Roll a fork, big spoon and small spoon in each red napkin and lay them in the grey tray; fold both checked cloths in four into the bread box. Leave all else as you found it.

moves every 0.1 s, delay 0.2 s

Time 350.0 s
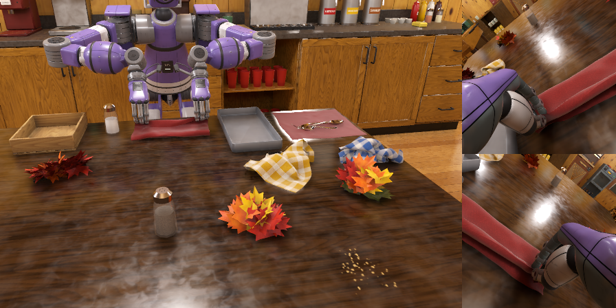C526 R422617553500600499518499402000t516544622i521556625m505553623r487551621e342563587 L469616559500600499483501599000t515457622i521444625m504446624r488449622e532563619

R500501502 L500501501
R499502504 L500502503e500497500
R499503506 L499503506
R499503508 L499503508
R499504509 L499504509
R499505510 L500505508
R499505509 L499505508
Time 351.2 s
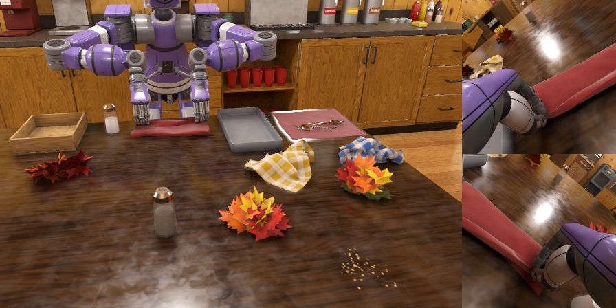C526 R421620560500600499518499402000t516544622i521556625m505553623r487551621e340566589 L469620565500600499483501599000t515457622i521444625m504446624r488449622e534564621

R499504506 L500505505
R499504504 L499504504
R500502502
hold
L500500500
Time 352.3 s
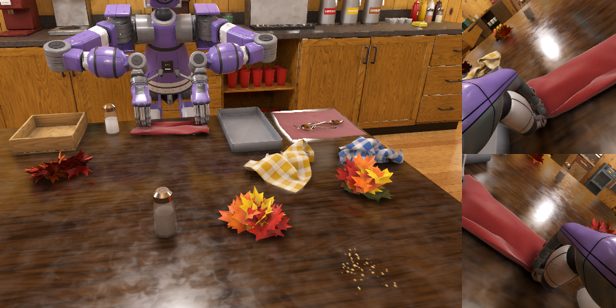C526 R421623563500600499518499402000t516544622i521556624m505554623r487553621e340567589 L468623568500600499483501599000t515457623i521444625m504445624r488447622e534566622

Rt500488502i500507501m500506501 Lm500494501
Rt500496500 Lm500498500
Lt500501500
hold
hold
hold
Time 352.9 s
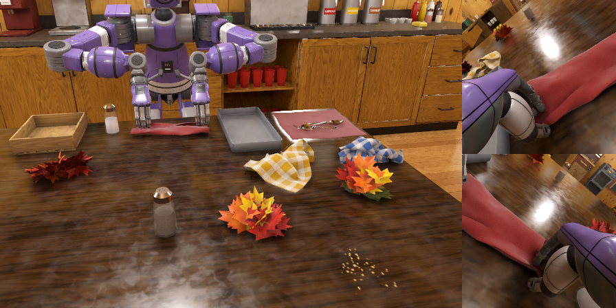C526 R421623563500600499518499402022t515529624i521566626m504565625r487565621e340567589 L469623568500600499483501599022t515472624i521435626m504435625r488434622e534566622

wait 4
R500500502 L500500503
R499500505 L499500506
R498500509 L499500509
R497500511 L498500512
R498500512 L498500513
R498499512 L498499513e500498501
R498494510 L499494511
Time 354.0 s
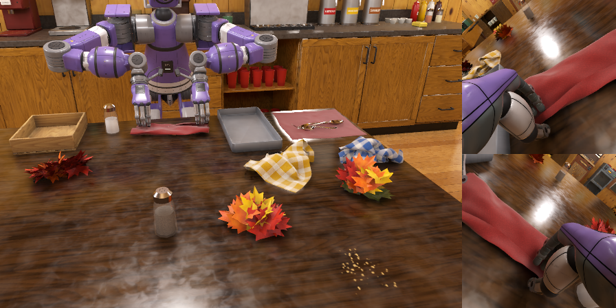C526 R420623567500600499518499402022t515529624i521566626m504565625r487565621e340567589 L468623572500600499483501599022t515472624i521435626m504435625r488434622e535567623

R498489507 L500488508
R500483504 L501483505
R501481500 L502481502
R502480496e502486496 L505480497
R503482492 L508482492
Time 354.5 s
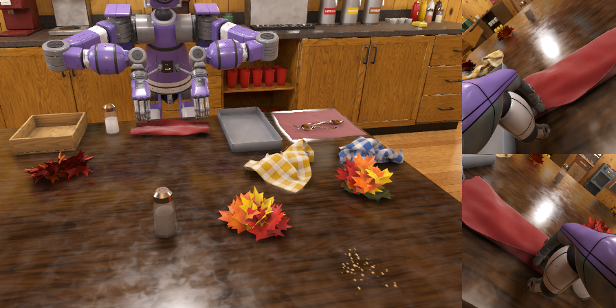C526 R419619571500600499517499402022t515529624i521566626m504565625r487565621e339566590 L468619577500600499483501599022t515472624i521435626m504435625r488434622e536565624

R504482490 L508482489
R504482489 L508482489
R503486491 L507486491e502488502
R502490494 L505490494
R501495497 L502495497
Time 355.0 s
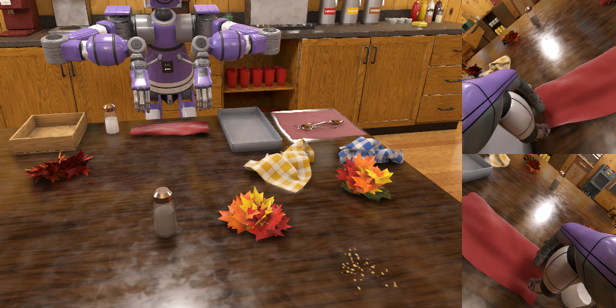C526 R421609567500600499518499402022t515529624i521566626m504565625r487566621e340560588 L471609573500600499483501599022t515472624i521435626m504435625r488434622e538559626

L501498499
hold
hold
Rt500497501i500502500m500503500r500503500 Lt500503500i500497499m500497500r500497500
R500501499t500491501i500508500m500508500r500509500 L500501498t500508500i500492499m500492500r500492500
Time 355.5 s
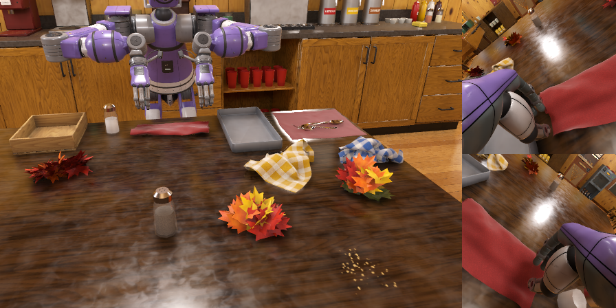C526 R421606566500600499518499402022t515529624i521566626m504565625r487566621e341559587 L473606572500600499483501599022t515472624i521435626m504435625r488434622e539557626

R501501497500501500500t500486500i500513500m500514500r500514500 L500502496500501500500t500513500i500487500m500487500r500487500
R501502496500502500500t500483500i500517500m500515500r500516500 L499502495t500517500i500483500m500484500r500485500
R502502496t500483500i500517500m500517500r500517500 L499502495500502500500t500518500i500483500m500483500r500483500
R501502497500501500500t500488500 L499502495i500488500
R501502497500501500500 L500502494500501500500r500493500
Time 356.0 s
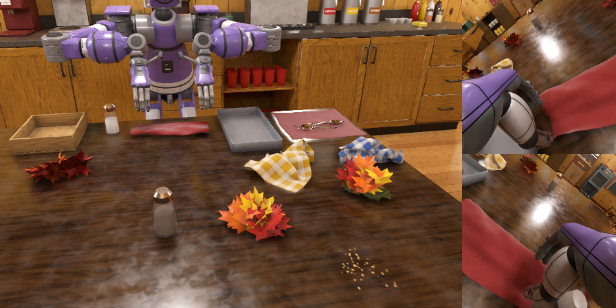C526 R422607564500600499516499401054t515513625i521581626m504581626r487582622e341559587 L472607570500600500484501599053t515487624i521419625m504419625r488419622e538557626

R501502496500502500500 L500502494500501500500
R502502496 L499502494500502500500
R502502496500501500500 L499502495
R501502496500501500500 L499502495500501500500
R501502496500502500500 L500502495500502500500
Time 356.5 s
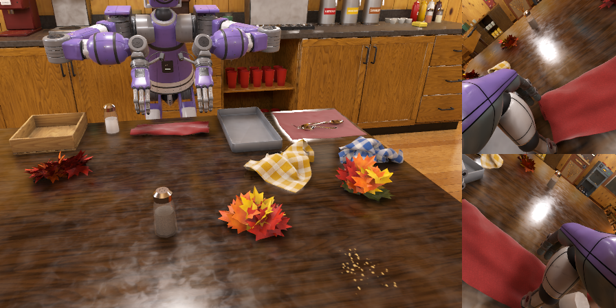C526 R422608562500600499514499401071t515503625i521590626m504590625r487591621e343560586 L472608567500600500487500599072t515497624i521410625m504410625r487410622e538558625

R501502496 L500502494
R502502497500501500500 L500502494500501500500
R502502497500502500500 L499502494500501500500
R501502496 L499501495500502500500
R501502496500501500500 L499501495
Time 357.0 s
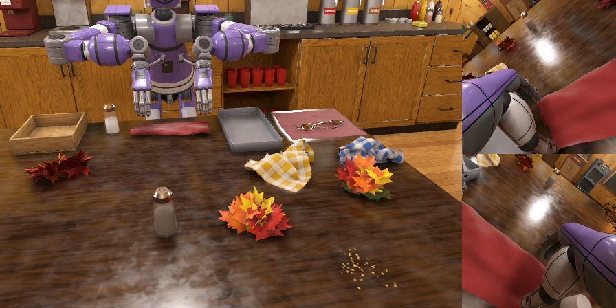C526 R423609560500600500511500401072t515503625i521590626m504590625r487591621e344560586 L472609564501600500490500599072t515497624i521410625m504410625r487410622e537558624

R501502496500501500500 L499502494499501500500
R501502496500502500500 L500502494499501500500
R501501496 L500502494500502500500
R502501496500501500500 L499502495
R502502496500501500500 L499502495500501500500
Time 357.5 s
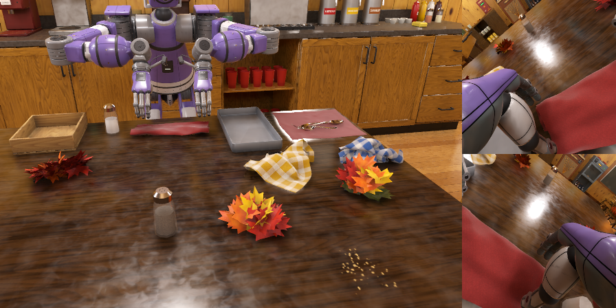C526 R424610558500600500508500400072t515503625i521590626m504590625r487591621e345561585 L472610561501600499492501600072t515497624i521410625m504410625r487410622e536559623

R501502496500502500500 L499502494500501500500
R501502497 L500502494500502500500
R501502497500501500500 L500502495
R502502496500501500500 L500502495500501500500
R502502496500502500500e503498498 L499502494500501500500
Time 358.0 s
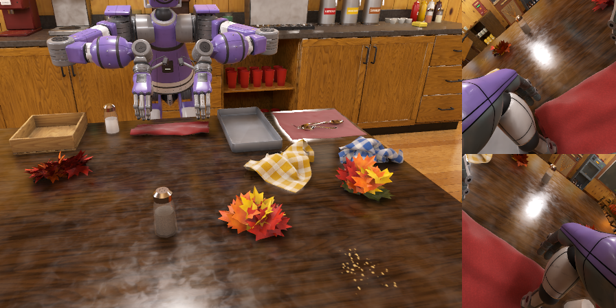C526 R424611556500600500506500400072t515503625i521590626m504590625r487591621e347562585 L471611558501600500495500600072t515497624i521410625m504410625r487410622e535559622

R501502496 L499502494500502500500
R501501496500501500500 L499501495
R502501497500501500500 L499501495500501500500
R502502497500502500500 L499502495500501500500
R501503496 L500503495500502500500e498498498
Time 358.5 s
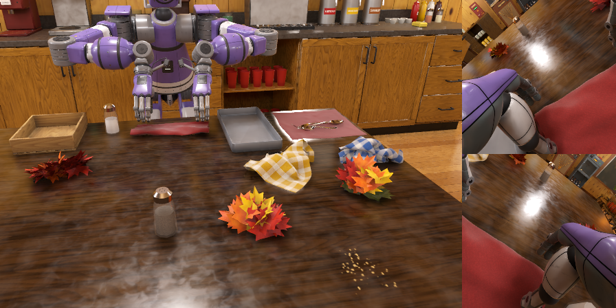C526 R425612554500600500503500400072t515503625i521590626m504590625r487591621e348561584 L471612555501600500498500600072t515497624i521410625m504410625r487410622e534560621

R501503496500501500500 L500504495e500497499
R501503497500501500500 L500503495e500499499
R501505498 L500504496500501500500
R501505498 L500504497
R500505499 L499506499
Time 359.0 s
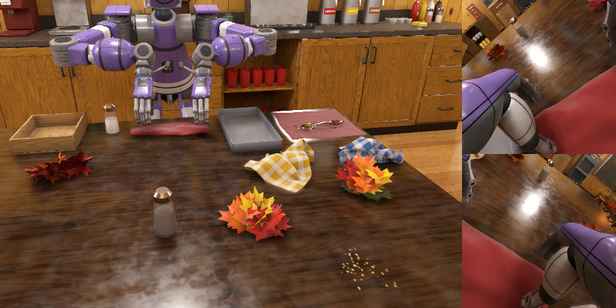C526 R426613553500600500501500400072t515503625i521590626m504590625r487591621e350562583 L470613553501600500500500600072t515497624i521410625m504410625r487410622e533559620

R500506500500501500500 L499506499
R500506500 L500506500
R500506500 L500506500
R500506500 L500506500
R500506500 L500506500
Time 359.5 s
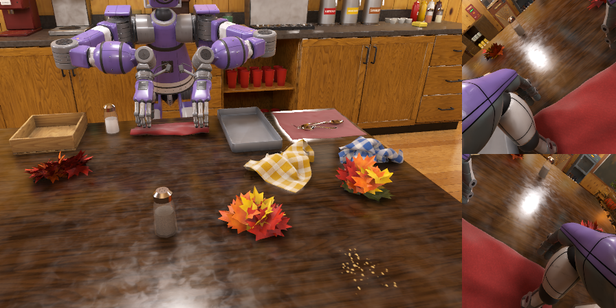C526 R426616552500600500500500400072t515503625i521590626m504590625r487591621e350564583 L470616552501600500501500600072t515497624i521410625m504410625r487410622e533561620

R500506500 L500506500
R500506500 L500506500
R500506500 L500506500
R500506500 L500506500
R500506499 L500506500
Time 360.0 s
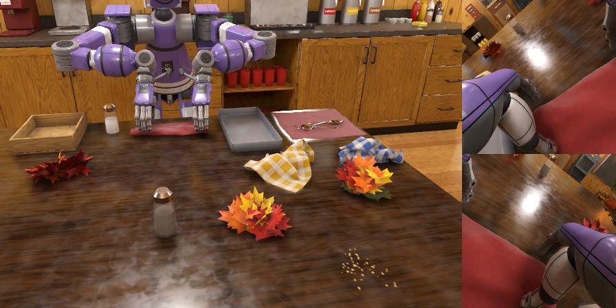C526 R426619552500600500500500400072t515503625i521590626m504590625r487591621e350566584 L470620552501600500500500600072t515497624i521410625m504410625r487410622e533563620

R500506499 L500506500
R500506500 L500506500
R500506501 L500506500
R500506500 L500506500
R500506500e500499500 L500505500
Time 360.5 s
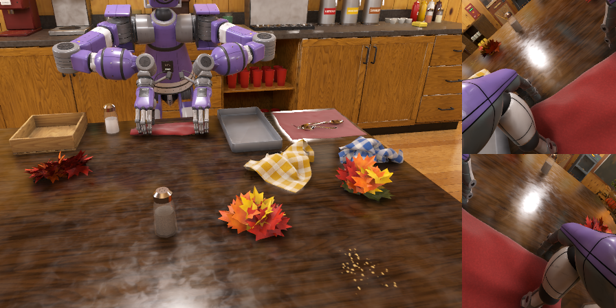C526 R426623552500600500500500400072t515503625i521590626m504590625r487591621e350567584 L470623552501600500500500600072t515497624i521410625m504410625r487410622e532564620

R500505500 L500505500
R500504500 L500504500
R500503500 L500503500
hold
hold
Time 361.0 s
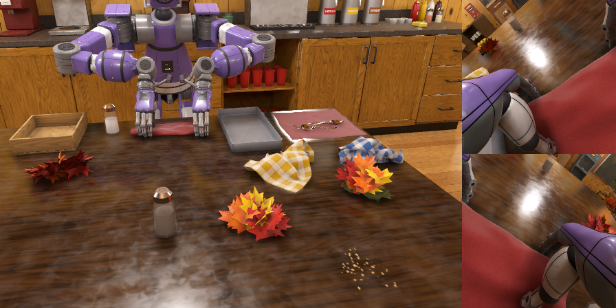C526 R426625552500600500500500400072t515503625i521590626m504590625r487591621e351568584 L470625552501600500500500600072t515497624i521410625m504410625r487410622e532566620

hold
hold
hold
hold
hold
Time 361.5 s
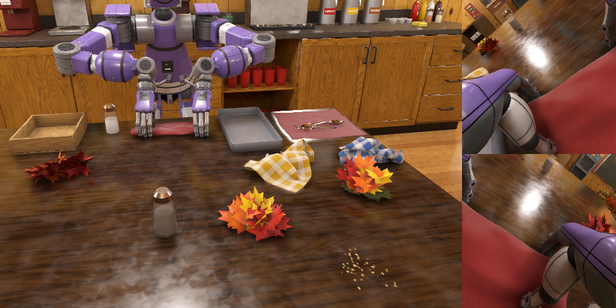C526 R426625552500600500500500400072t515503625i521590626m504590625r487591621e351568584 L470625552501600500500500600072t515497624i521410625m504410625r487410622e532566620

hold
hold
Rt500500499
hold
Ri500501500r500497500 Lt500497500i500501500m500501500r500504500
Rt500506501i500498500m500497500r500494500 Lt500493500i500503500m500502500r500506500
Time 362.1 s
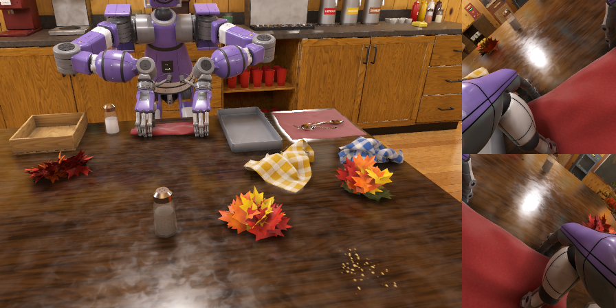C526 R426625552500600500500500400072t515503624i521590626m504590625r487591621e351568584 L470625552501600500500500600072t515497624i521410625m504410625r487410622e532566620

Rt500511501i500495500m500496500r500494500 Lt500498500i500501500m500501500r500503500
Rt501513501i500493500m500495500 Lt500494500i500503500m500502500r500504500
Rt501511500i500494500m500496500r500497500 Lt500499500m500502500r500500499
Rt501509499i500494499m500495499r500495500 Lt500497500m500501500r500503500
Rt500505499m500495499r500494500 Lt500493500i500504500m500503500r500503500
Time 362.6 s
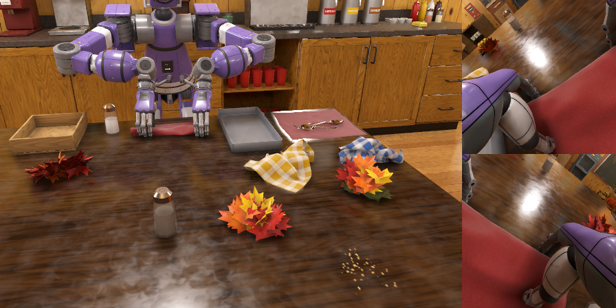C526 R426625552500600500500500400060t515511625i521586626m504586626r487585621e351568584 L470625552501600500500500600066t515493624i521412625m504412625r488414622e532566620

Ri500496500m500494500r500493500 Lt500501500i500501500m500502500r500499500
Rt499500500m500497500r500496500 Lt500501500m500501500r500501500
Rt500497500i500501500m500499500r500501500 Lt500496500i500503500m500502500r500503500
Rt500493500i500503500m500503500r500505500 Lt500490499i500506500m500503500
Rt500493500i500504500r500506500 Lt500487499i500507500
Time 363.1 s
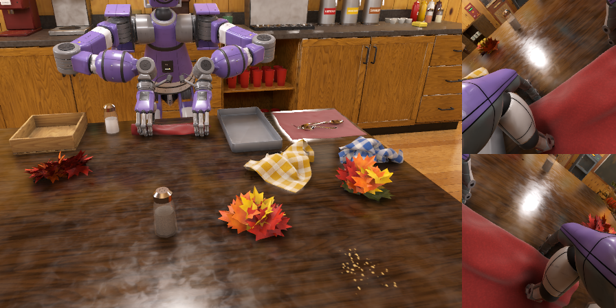C526 R426625552500600500500500400045t515519624i521579625m504579625r487577622e351568584 L470625552501600500500500600060t515489624i521415625m504415625r488416622e532566620

Li500505500m500504500r500503500
Lt500496500i500504500m500504500r500505500
Rt500503500i500499500m500499500r500495500 Lt500500501i500502500r500504500
Rt500508500i500496500m500498500r500494500 Lt500504501i500499500m500501500r500501500
Rt501513500i500493500m500497500 Lt500508500i500497500r500497500
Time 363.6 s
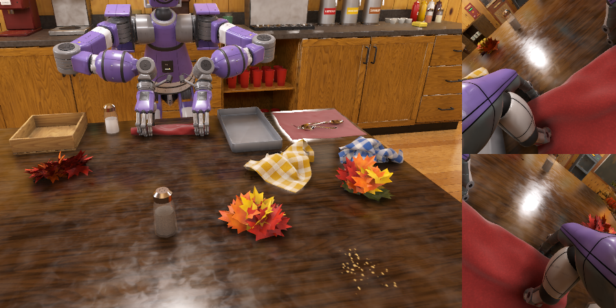C526 R426625552500600500500500400056t515512624i521583625m504582625r487583622e351568584 L470625552501600500500500600041t515477624i521423625m504419625r488422622e532566620

Rt501512499m500497500r500497500 Lt500508500i500497500m500499500r500496500
Rt500507499i500496499m500496499r500496500
Ri500497500m500496500r500494500 Lr500498500
Rt499500500i500498500r500496500 Lt500497500i500501500m500501500r500504500
Rt500497500i500500501m500499500r501500500 Lt500492500i500504500m500502500r500506500
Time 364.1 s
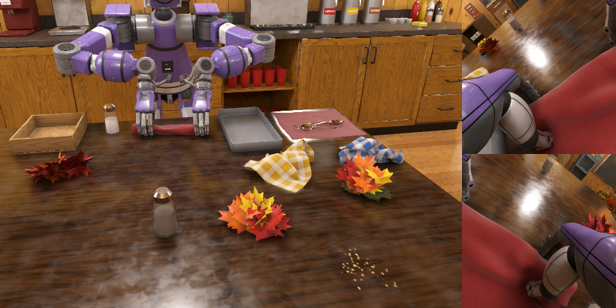C526 R426625552500600500500500400039t516524624i521576625m504579625r487577622e351568584 L470625552501600500500500600050t515485624i521421625m504420625r488420622e532566620

Rt500494501i500502500r500504500 Lt501488498i500506499m500503499
Rt500493501i500503500m500501500 Lt501488498i500507499m500504499r500503500
Lt500494499r500503500
Lt500499500i500501500m500502500r500503500
Rt500503500i500499500r500496500 Li500501501m500502501r500503500
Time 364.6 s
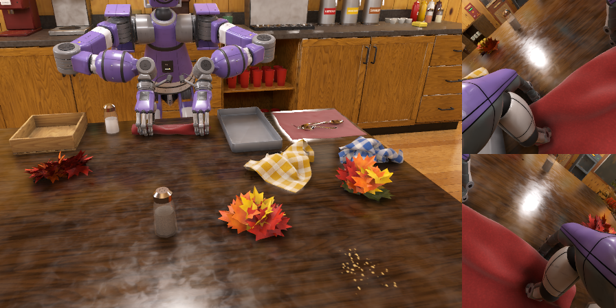C526 R426625552500600500500500400043t515518624i521576625m504577625r487577622e351568584 L470625552501600500500500600036t516475623i521426625m504423624r488426622e532566620

Rt500508499i500496500m500499500r500494500 Lt499502501r500503500
Rt500512498i500494499m500497499r500495500
Rt500512498i500493499m500496500r500497500 Lm500501500r500502500
Rt500510498r500498500 Lm500502500r500502500
Ri500496500m500497500r500497500 Lr500502500
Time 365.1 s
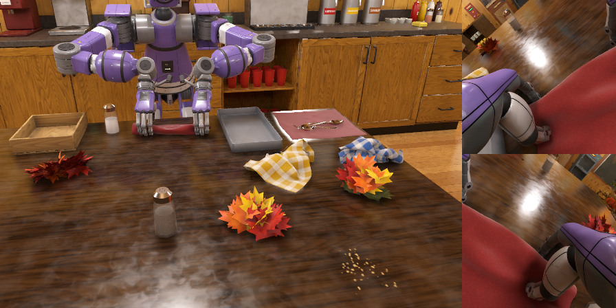C526 R426625552500600500500500400038t515522624i521574625m504577625r487573622e351568584 L470625552501600500500500600034t515475624i521428626m504426625r488430622e532566620

Rt501507499i500496500m500496500r500496500 Lt500495499i500503499m500503499
Rt501507499i500496499m500496499 Lt501491498i500506498m500503499r500501500
Ri500495499m500496499r500496499 Lt501490498i500506499m500503499r500501500
Rt500506499r500496499 Li500505499
Rt500505499i500496500m500498500r500497500 Lt500494499m500502500r500501500
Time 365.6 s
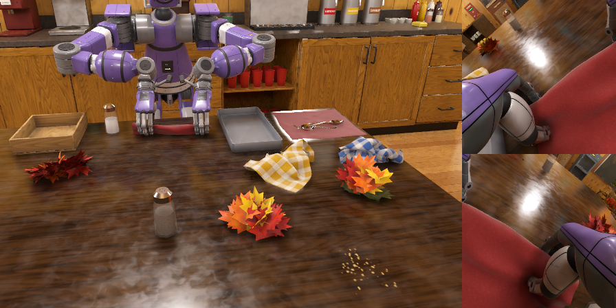C526 R426625552500600500500500400025t516530623i521569625m504571625r487570622e351568584 L470625552501600500500500600029t515473623i521430625m504429625r488432622e532566620

Rt500505499m500498500 Li500504499r500501500
Rt500505499i500496499r500498500
Rt500505499m500498500r500497500 Lt500498500i500503500r500501500
Rt500505499i499496499m500498500
Lr500501500
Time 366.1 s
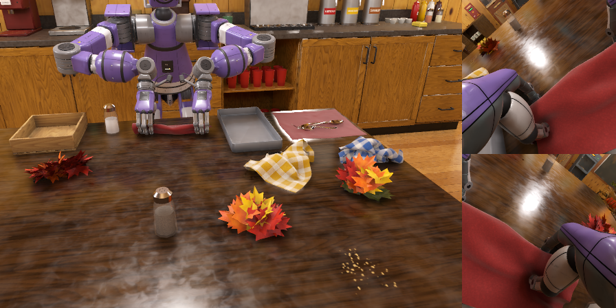C526 R426625552500600500500500400019t516533623i521566625m504568624r487566622e351568584 L470625552501600500500500600024t516470623i521432625m504430625r488434622e532566620

Rt500505499 Lt500497500r500501500
Rt500506499i500496500m500499500r500498500 Lt500496499m500502500
Lt500495499i500504499r500501500
Rt501507498m500498500 Lr500501500
Ri500495499r501498499 Lt500496499
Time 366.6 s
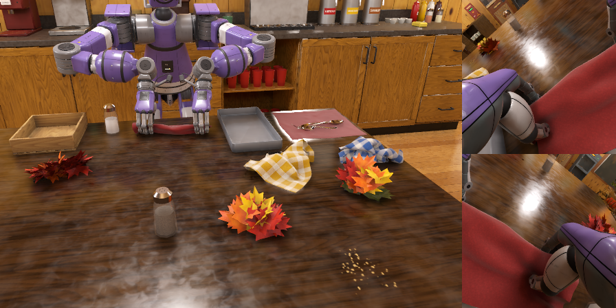C526 R426625552500600500500500400017t515533623i521565624m504566624r487564622e351568584 L470625552501600500500500600024t516470624i521432625m504430625r488435622e532566620

Rt501508498m500498500 Lr500501500
Rr500498499 Lt500494499m500502500
Rm500498500r500498500 Li499504500
Ri500495499 Lt500493498i499505499
Rr500498500 Lt500491498i500507499m500503499r500501500
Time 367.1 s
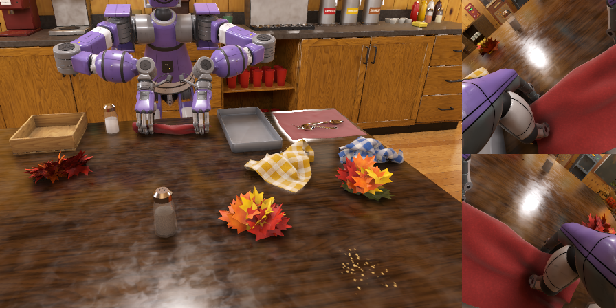C526 R426625552500600500500500400016t516533623i521564625m504565625r488563622e351568584 L470625552501600500501500600023t516470623i521432625m504431625r488436622e532566620

Rt500508498m500498499 Lm500504499r500502500
Rr500498500
Ri499495499
Rt501509498 Lt501492498i499507498
hold
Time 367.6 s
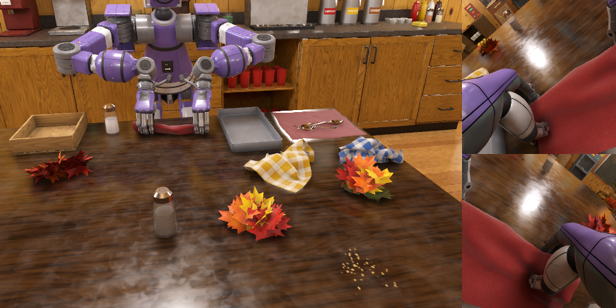C526 R426625552500600500500500400015t515534624i521563625m504564625r487562622e351568584 L470625552501600500501500600021t515468623i522433625m504432625r488436622e532566620

Rm500498500r500498499
Ri500495499
Rm500497500
Rt501510497i500495499
Rr500498500
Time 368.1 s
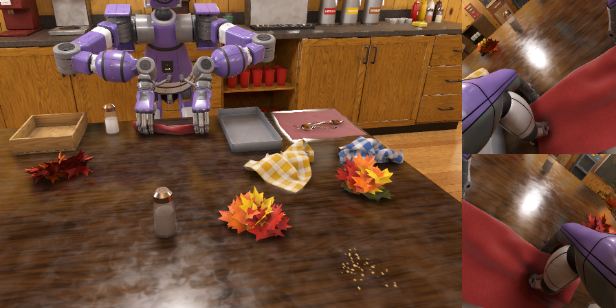C526 R426625552500600500500500400015t515534624i521563625m504564625r487561622e351568584 L470625552500600500501500600020t515468623i521434625m504432625r488437622e532566620

Ri500494499
hold
Rm500497499
hold
hold
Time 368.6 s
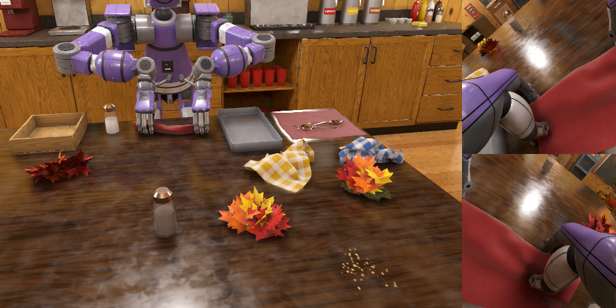C526 R426625552500600500500500400014t515534624i522562625m504563625r487560622e351568584 L470625552500600500501500600020t516468623i521434625m504433625r488437622e532566620

hold
L501503500t500496499i500504499
Lm500502499
Lt500495499
Li500505499m500503499
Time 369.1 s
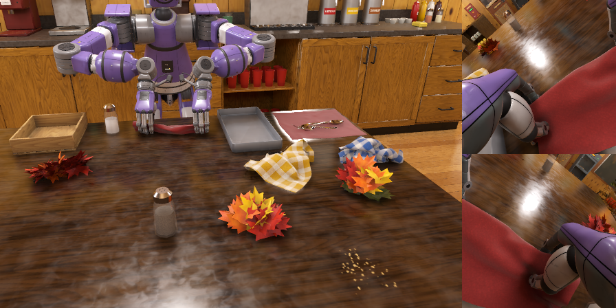C526 R426625552500600500500500400014t515534624i522562625m504563625r487559622e351568584 L470625552500600500501500600019t516468623i521434625m504433625r488437622e532566620

Lt500496500i500503500m500502500
Lt500496499
Li500504499r500501499
Lt500494499i500505499m500503499r500502499
Lt500493499i499506499
Lt500491498m500504499
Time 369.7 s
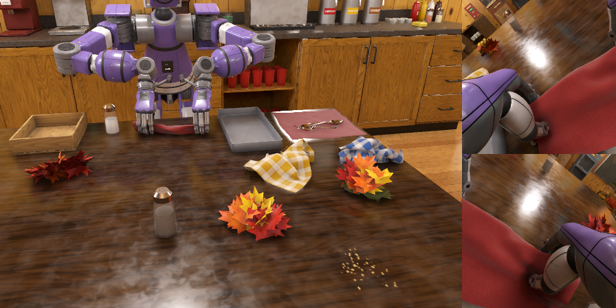C526 R426625552500600500500500400014t515534624i522562625m504563625r487559622e351568584 L470625552500600500501500600020t516468623i521434625m504433626r488437622e532566620

Li499507499
L501504500500500500500t500491497i500507498
Lm501505499
Li500507498
Lt500490498
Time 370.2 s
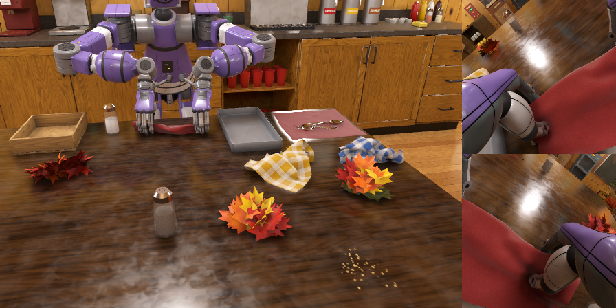C526 R426625552500600500500500400013t515534624i522561625m504563625r487559622e351568584 L470625552500600500501500600019t516468624i521434626m503433626r487438622e532566620

hold
hold
hold
hold
hold
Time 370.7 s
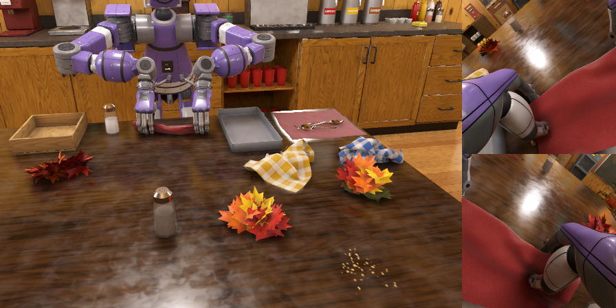C526 R426625552500600500500500400013t515534624i522561625m504563625r487559622e351568584 L470624552500600500501500600018t515467624i521435625m504433626r487438622e532566620

hold
hold
Rr500499500 Lt500495499i500505499m500503499
hold
hold
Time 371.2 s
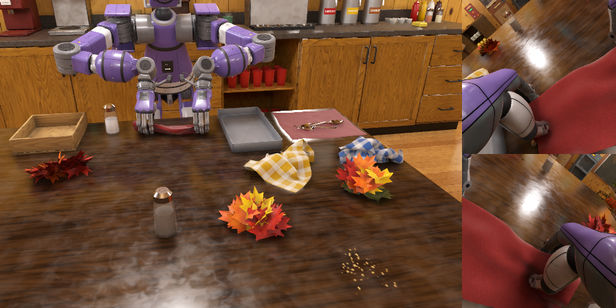C526 R426625552500600500500500400013t516534624i522561625m504563625r487559622e351568584 L470625552500600500501500600018t516467624i521435625m504434626r487438622e532566620

hold
Lm500504499
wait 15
R500499500 L501503501
R500497500 L501501501
R500495499 L500498501t500493498
R500492499 L500495501t500492498i499506499
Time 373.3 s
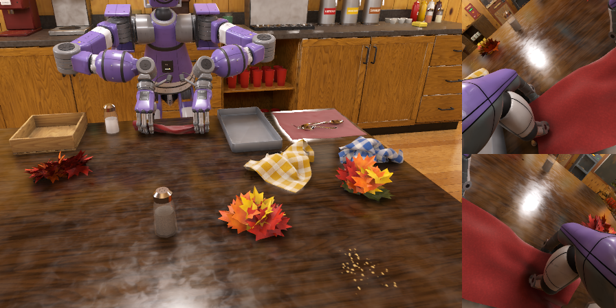C526 R426625552500600500500500400013t516534624i522561625m504563625r487559622e351568584 L470624552500600500501500600018t516467624i522435626m504434626r487438622e532566620

R500491500 L500492500t500494499i499505499
R500491501t501510497 L500491500m500502499
R500491500 L500491500t500498499i500503499m500502499
R500491500 L500491500t500497499i500503499m500502499
R500490500 L500491500t500496499i500503499m500502500
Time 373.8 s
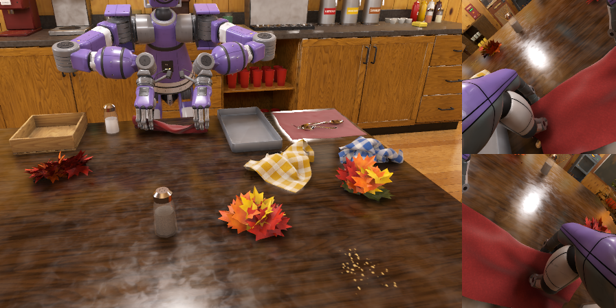C526 R426621552500600500500500400012t515535624i522561625m504562625r487559622e350567584 L470621552500600500501500600007t516461623i521440625m504438625r488439621e533564620

R500490500 L500491500t500496499i500503499m500502500e501492499
R500491500 L500490500
R500491500 L500490500t500497499
R500491500r500499500 L500491500i500503500m500501500
R500492500 L500493500
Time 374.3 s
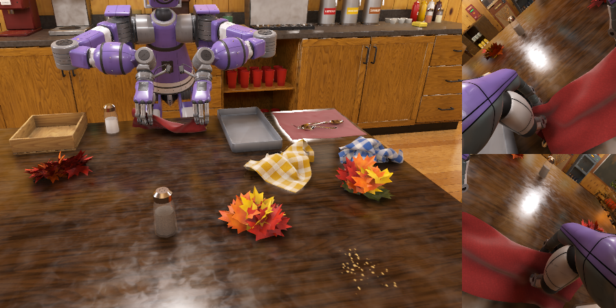C526 R426616552500600500500500400011t515536623i522561625m504562625r487559622e350565583 L470616552500600500501500600001t516457622i521442624m504440624r488439621e533561620

R500494500 L500494500
R500496500 L500496500t500496499i500504499m500502500
R500498500
Ri499495499e499496500 L500499500
Rm500498500 Lm500502499
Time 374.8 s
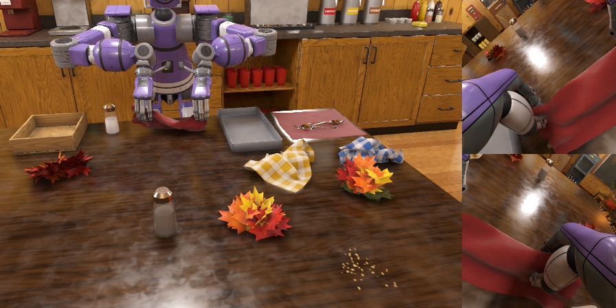C526 R426613552500600500500500400008t516538623i522560625m504562625r487558622e350563583 L470613552500600500501500600000t516458622i521443625m504441625r488439621e533560620

Rt500505499r501499499 Lt500495498
Ri500497499
Ri500497499m500499500r500498500
Rt501504499i500496499m500498500
Rr500498500
